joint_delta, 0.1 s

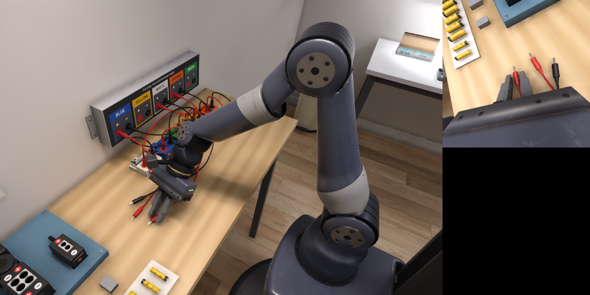R joints -7 31 102 52 49 69, 469 182 16, 10 61 -79, 99 -15 1, 17. Torso joints 361. Base. Camera 146 486 625, 35 -67 -66, -86 -51 7

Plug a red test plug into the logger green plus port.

R499500501500499500483
